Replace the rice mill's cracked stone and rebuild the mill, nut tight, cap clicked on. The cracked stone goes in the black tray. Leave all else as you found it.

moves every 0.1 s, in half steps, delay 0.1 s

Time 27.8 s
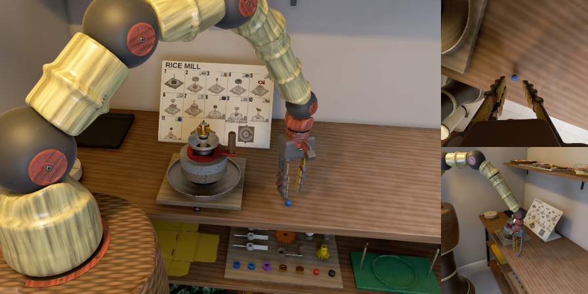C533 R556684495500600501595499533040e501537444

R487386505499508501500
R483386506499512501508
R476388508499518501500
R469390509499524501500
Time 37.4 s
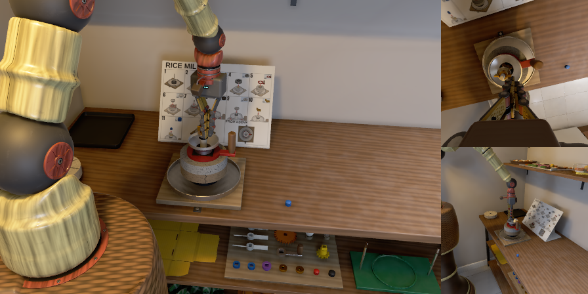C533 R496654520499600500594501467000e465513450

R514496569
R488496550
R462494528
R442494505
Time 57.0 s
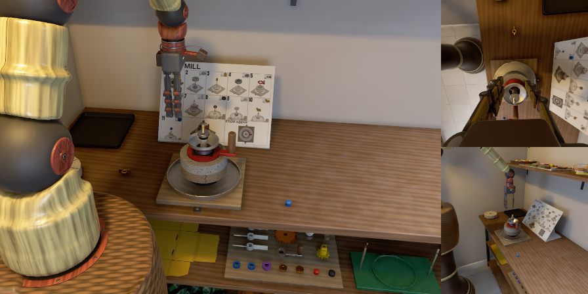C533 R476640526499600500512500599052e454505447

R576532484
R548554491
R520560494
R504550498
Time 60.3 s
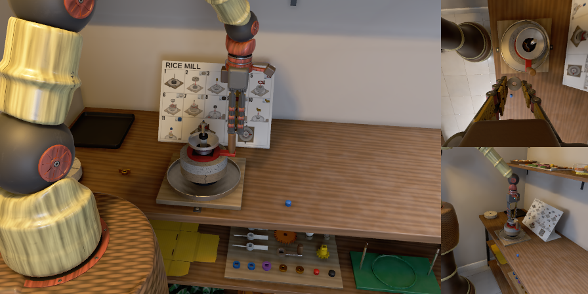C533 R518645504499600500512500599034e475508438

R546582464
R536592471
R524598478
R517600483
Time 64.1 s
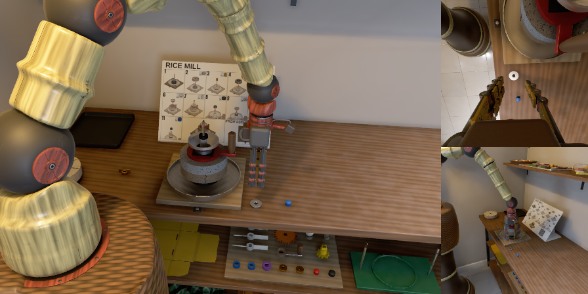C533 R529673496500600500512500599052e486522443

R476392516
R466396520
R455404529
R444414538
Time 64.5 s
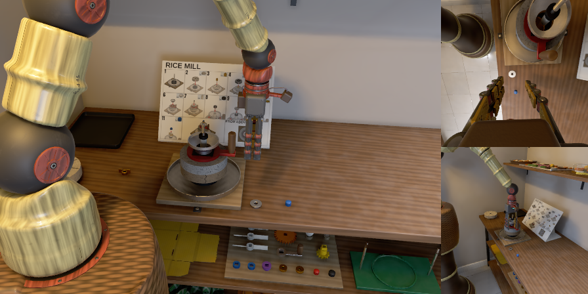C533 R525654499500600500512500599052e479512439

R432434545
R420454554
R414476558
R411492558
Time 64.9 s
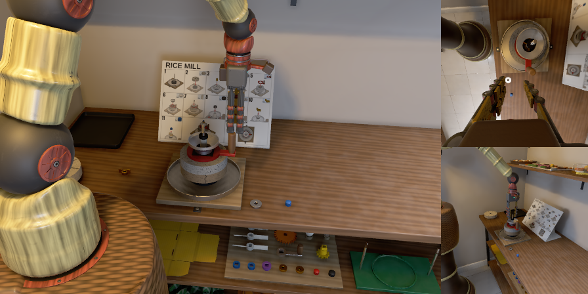C533 R509640510500600500512500599044e467505440

R412504557
R418516554
R443542537
R472566515
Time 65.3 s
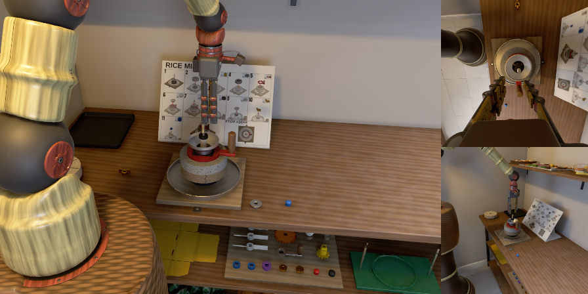C533 R492643523500600499512501599044e460509448

R492568500
R500554497
R498538496
R497528497
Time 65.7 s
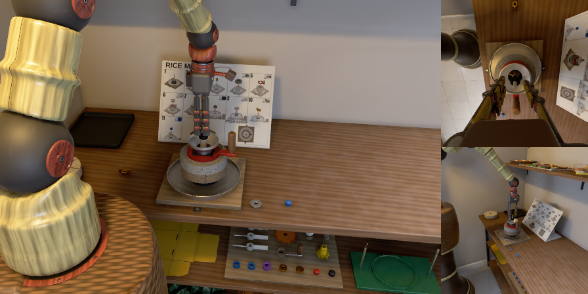C533 R491656524499600499512501599044e462515453

R497514497
hold
hold
R498496496500500500460
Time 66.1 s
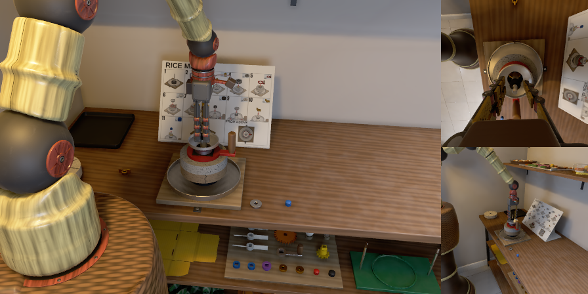C533 R490659524499600500512500599044e462517454

R497496497500500500460
R497496497501500499460
hold
R497496497500500500460
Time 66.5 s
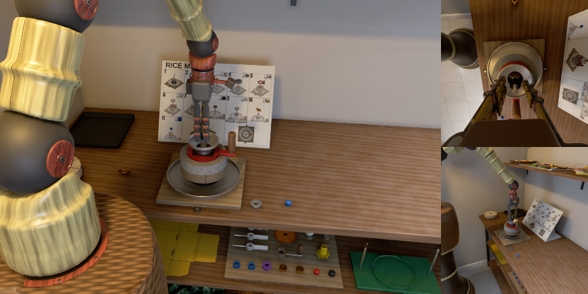C533 R490659524500600500512500599034e462516453

R499496499500500500465
hold
hold
hold
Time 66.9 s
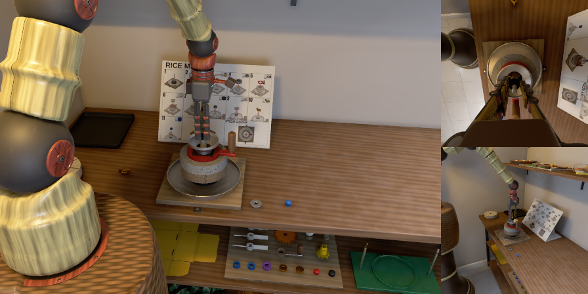C533 R490659524500600500512500599026e462516454

hold
R498474493
R498450493
R498424493
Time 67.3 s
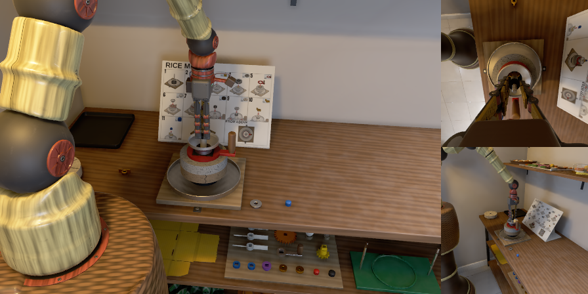C533 R490655524500600500512500599025e461514452

R504416493
R531428482
R562448470
R584476467
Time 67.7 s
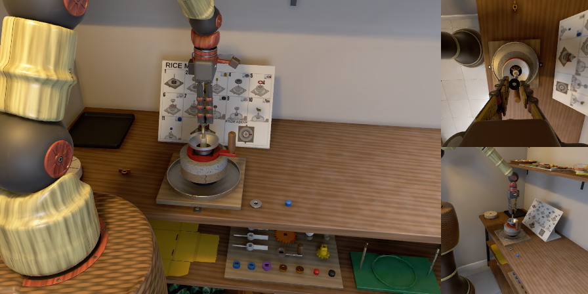C533 R496641520500600501512499599025e463507445

R595494464
R598500461
R597500460
R591510457
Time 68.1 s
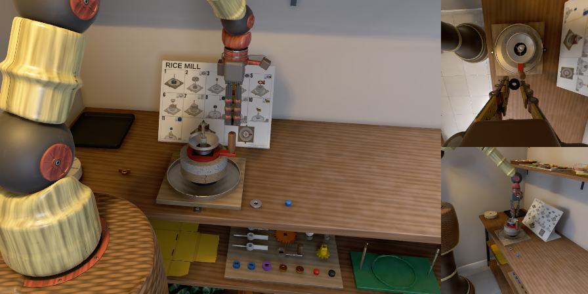C533 R517642513499600500512500599025e473509442

R587526459
R578546464
R570564470
R557580475
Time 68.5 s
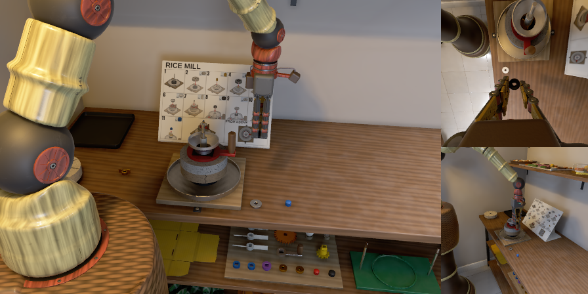C533 R535651506499600500512500599025e484516442

R545590479
R531596482
R524598487
R515600490
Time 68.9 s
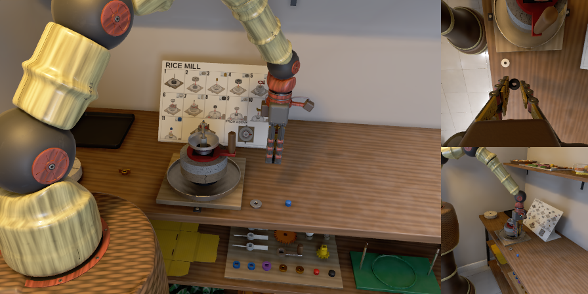C533 R543671502499600500512500599025e493530446

R510600493
R506598494
R501592496501500499500
R497570497
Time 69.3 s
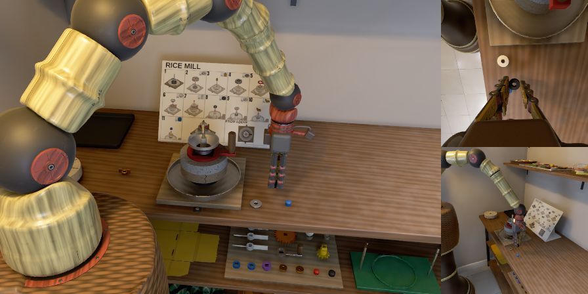C533 R545693501499600499512501599025e498545450

R496548499
R497530500
R496524499500500500518
R497510500
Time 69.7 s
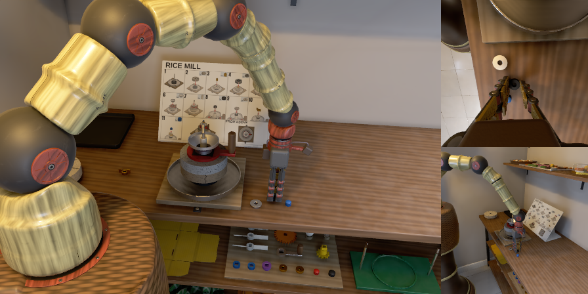C533 R545701501499600500512500599025e499551451

R497502497
R497498497501500499500
hold
hold
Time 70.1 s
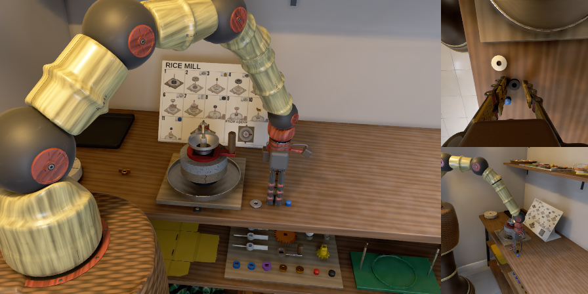C533 R545702502500600500512500599044e500552451

hold
hold
R499474499
R499446499
R499416499
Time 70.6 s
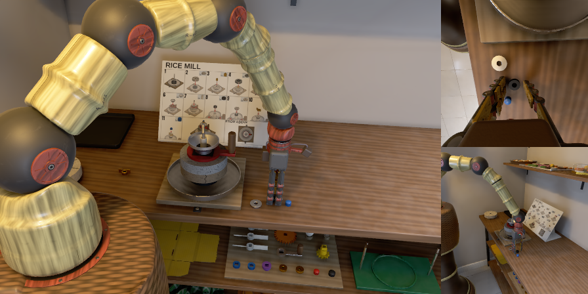C533 R545699502500600500512500599044e499548451

R494400497
R493390502
R487388505
R483390506
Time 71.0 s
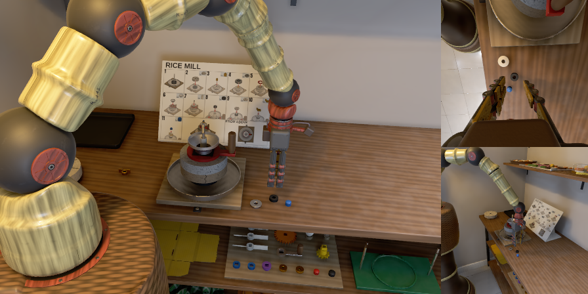C533 R544679502500600501512499599044e494532446

R478390509499500501488
R468394511
R458396515
R444406521
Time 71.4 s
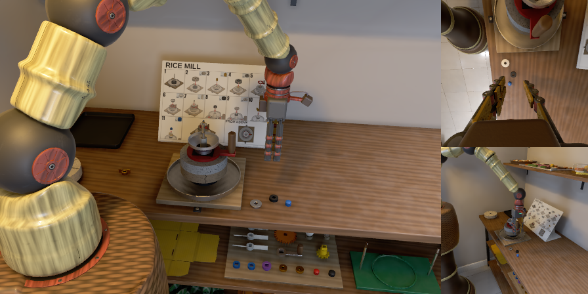C533 R539657504500600500512500599042e485518442

R431418525
R417436531
R409454534
R402472536
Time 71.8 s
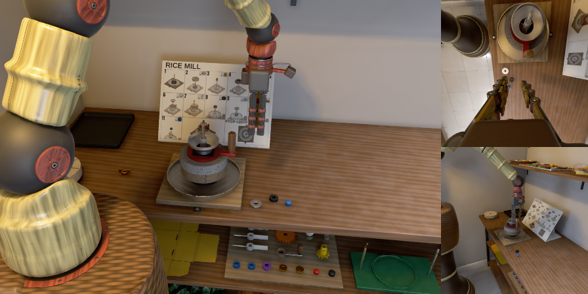C533 R524642510500600500512500599032e474509441

R399488539
R399494539
R399500536
R409516532
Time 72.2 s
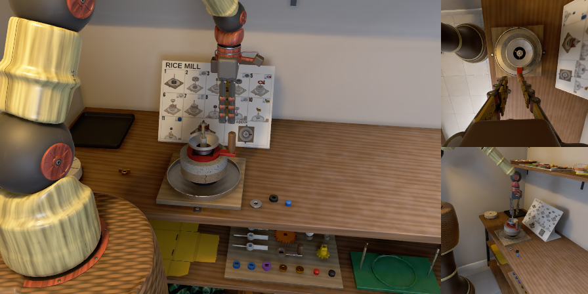C533 R503640519500600500512500599032e464507444

R424538527
R455564515
R485580505
R500572497
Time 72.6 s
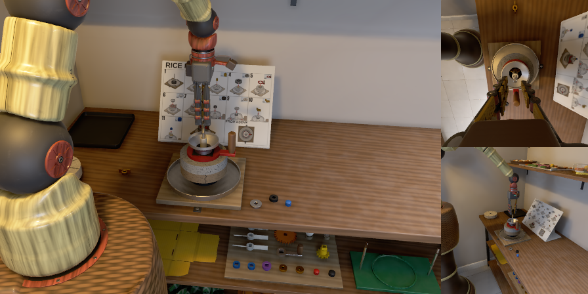C533 R490650524500600499512501599032e461513451

R501554496
R498538496
R497528494
R497514497
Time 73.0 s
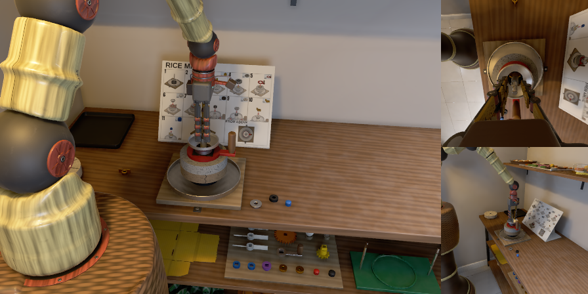C533 R490661524499600499512501599032e462518454

hold
hold
R500496497501500499468
hold
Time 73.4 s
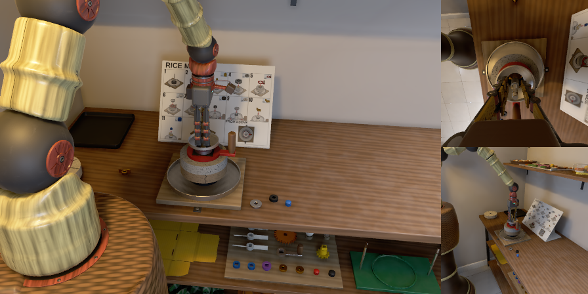C533 R490664524499600500512500599032e463519455

R497496497500500500500
hold
hold
hold
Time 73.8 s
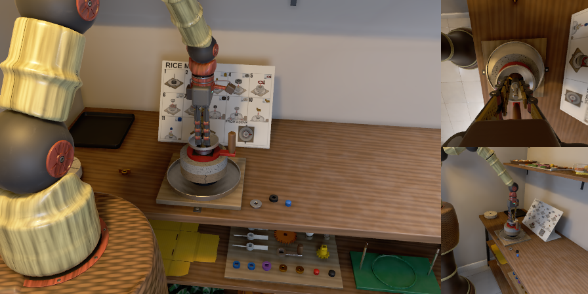C533 R490663524500600500512500599019e463519455

hold
hold
hold
hold
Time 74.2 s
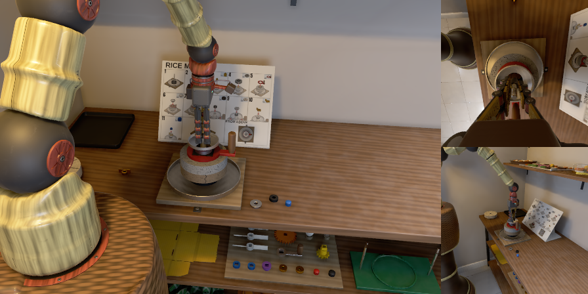C533 R490664524500600500512500599017e463519455

R498474493
R498448493
R498424493
R497416494
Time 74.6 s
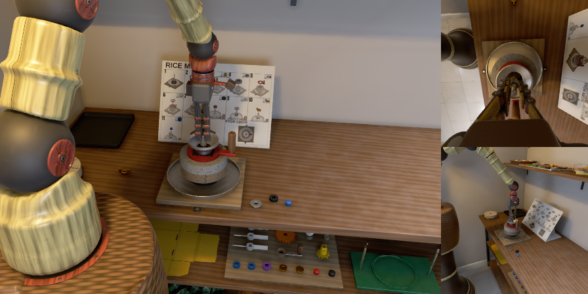C533 R490657524500600501512499599017e461514451

R498412493
R504414493
R532432484
R562452473
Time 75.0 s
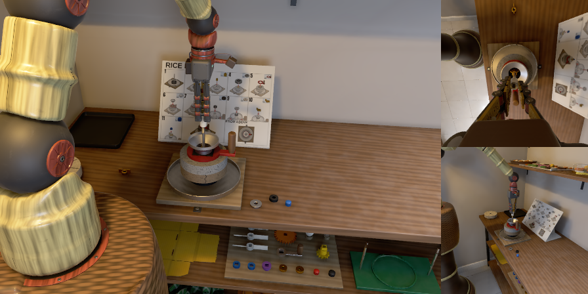C533 R491640523500600501512499599017e460506445

R586476468
R598492467
R600508465
R593522464
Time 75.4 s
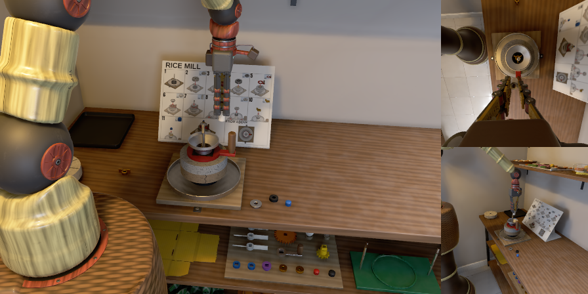C533 R507636518499600500512500599017e467506442

R580544466
R567564470
R553582476
R541592484
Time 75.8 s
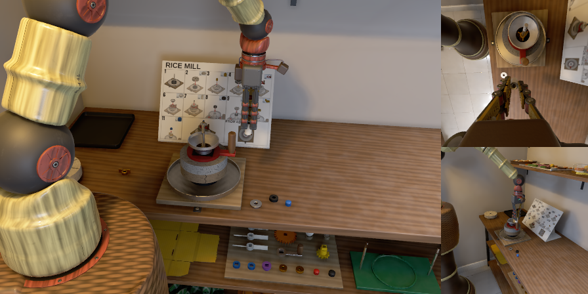C533 R527647511499600500512501599017e480515444

R528598488
R520602488
R513604490
R507604493
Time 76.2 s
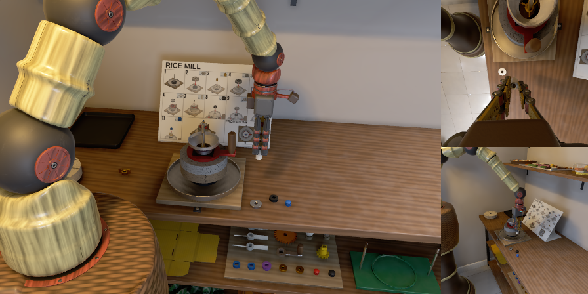C533 R533669508499600499512501599017e488529449

R504598496
R500592497
R497572497
R496552499
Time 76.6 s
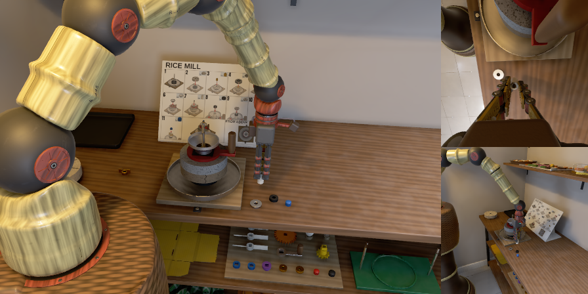C533 R535690508499600499512501599017e492543453

R496532499
R497522497501500499515
R499510499
hold
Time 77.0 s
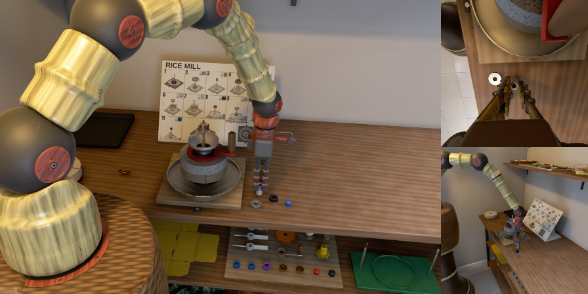C533 R535697508500600500512500599017e493547455

hold
hold
hold
hold
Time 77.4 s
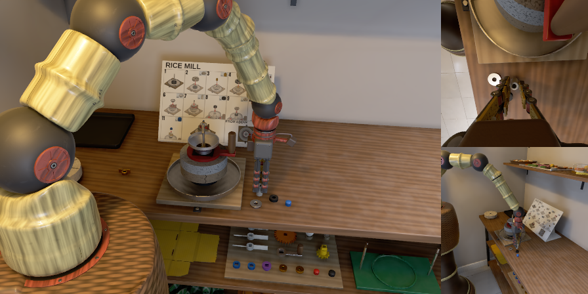C533 R535697508500600500512500599028e493547455

hold
hold
hold
R499472499
R499444499
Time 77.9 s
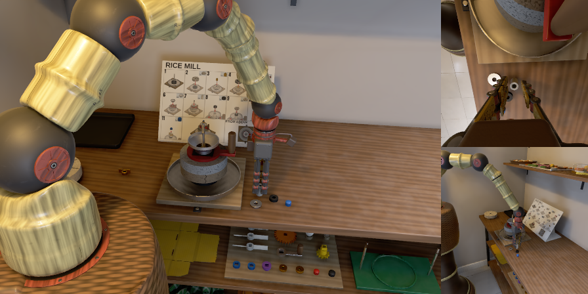C533 R535696508500600500512500599032e492546454

R497414500
R494398497
R492388500
R487386502
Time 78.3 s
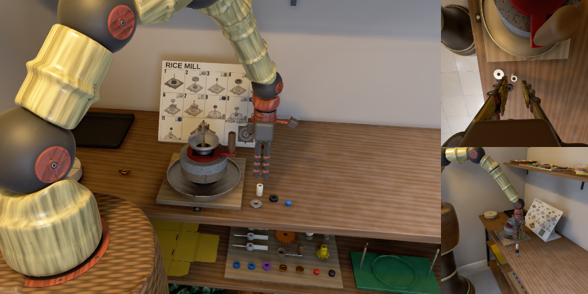C533 R534676508500600501512499599032e488532450

R480388506
R473390510499500501540
R461394512499500501540
R449400515499500501540
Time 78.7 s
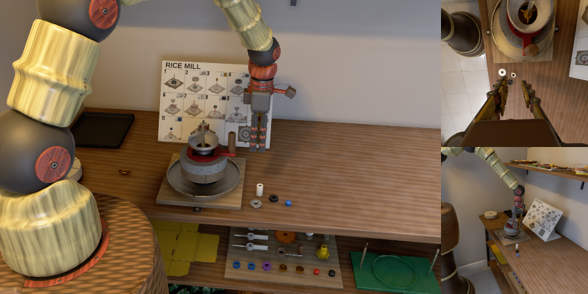C533 R528654510500600501512499599032e480517444

R433414521499500501540
R419434527499500501540
R406460532499500501540
R397480535499500501540
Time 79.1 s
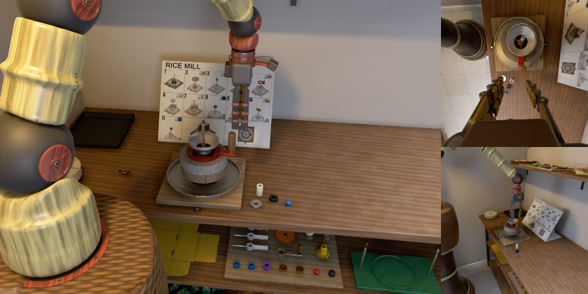C533 R513640516500600500512500599061e470508443

R395496535500500500540
R399506533501500501540
R423536520500500503533
R452564512
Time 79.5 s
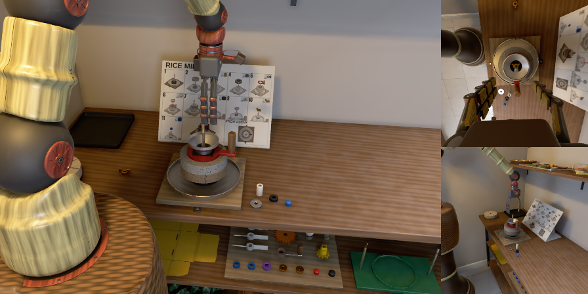C533 R494642522500600500512500599092e462507445

R479586505
R494590500
R500576497
R500556497
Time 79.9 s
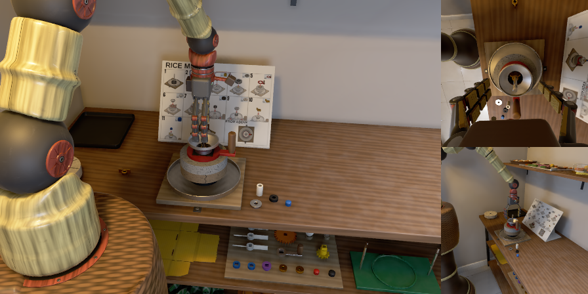C533 R490660524499600499512501599112e462516453

R498538496
R497530494
R497514497
hold
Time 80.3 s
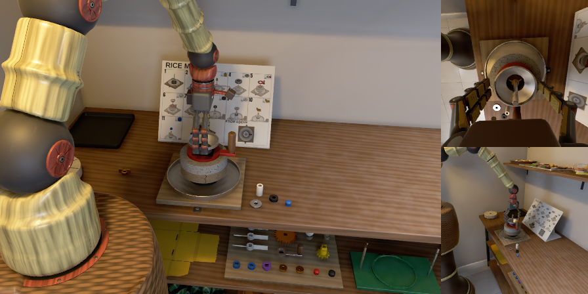C533 R490669523499600500512501599112e464523457

R499496499
R500496497501500499460
R500496497501500499460e503504514
R499496499500500500460e503504511
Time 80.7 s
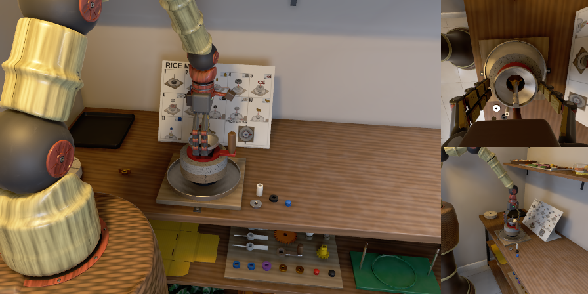C533 R490669524500600500512500599112e463523457

Re503506511
R499496499500500500460
R498496496500500500460
R498496496500500500490
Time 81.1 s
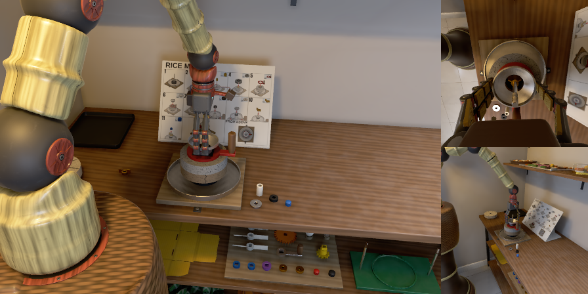C533 R490669524499600500512500599095e464522457

R498496496500500500490
R497496497500500500490
hold
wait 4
R500474497
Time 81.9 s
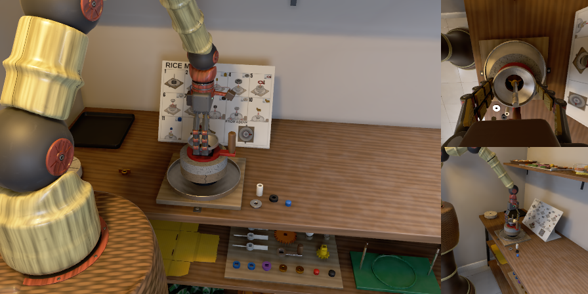C533 R490668524499600500512500599094e464522457

R500450497
R500426497
R497416497
R499410499
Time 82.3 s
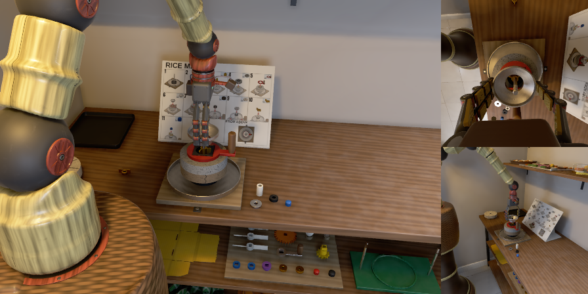C533 R490656524499600500512500599094e462514452

R494414497
R479424496
R455438490
R425462483
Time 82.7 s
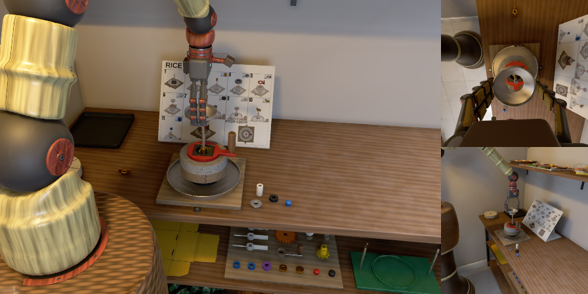C533 R486640523499600500512500599094e457505446

R403482479
R393496478
R395498480
R398510477
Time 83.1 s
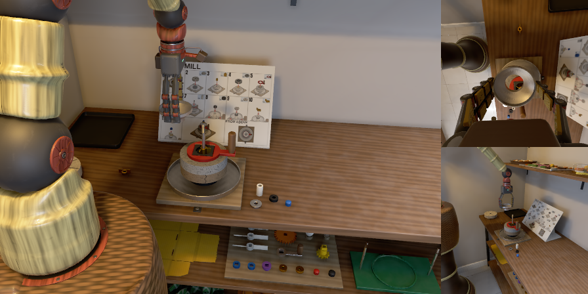C533 R465639519500600500512500599094e447500442

R402526478
R410548481
R423564485
R439582486
